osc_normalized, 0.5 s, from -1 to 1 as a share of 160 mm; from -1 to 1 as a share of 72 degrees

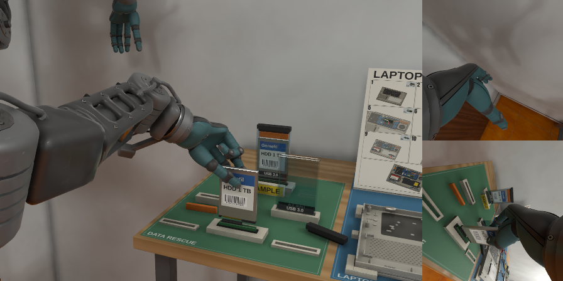R 562 -71 105, 63 -30 -71, 46 89 3, 2, tips 15 37 124, 24 53 126, 6 53 125, -10 38 59. L 351 462 301, 11 -4 -99, 40 -91 8, 96, tips 15 12 123, 21 -106 124, 4 -106 125, -13 -107 122. Camera 438 -750 373, 11 95 -28, 99 -11 1

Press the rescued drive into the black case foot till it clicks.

[0.000, 0.001, -0.049, -0.004, -0.001, 0.001, 1.00, 0.000, 0.000, 0.000, 0.000, 0.000, 0.000, 0.000, 0.000, 0.000, 0.000, 0.000, 0.000, 0.000, 0.000, 0.000, 0.000, 0.000, 0.000, -1.00, 0.000, 0.000, 0.000, 0.000, 0.000, 0.000, 0.000, 0.000, 0.000, 0.000, 0.000, 0.000]
